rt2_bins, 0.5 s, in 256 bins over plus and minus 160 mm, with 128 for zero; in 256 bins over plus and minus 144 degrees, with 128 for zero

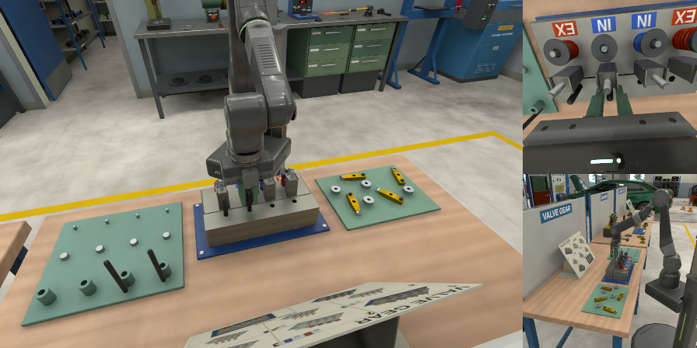R 420 208 112, 0 0 -100, -64 77 0, 19. Base. Camera 819 437 561, -70 -34 -63, -43 90 -1

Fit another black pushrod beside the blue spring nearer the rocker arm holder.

0 140 121 177 128 128 128 193 128 128 128
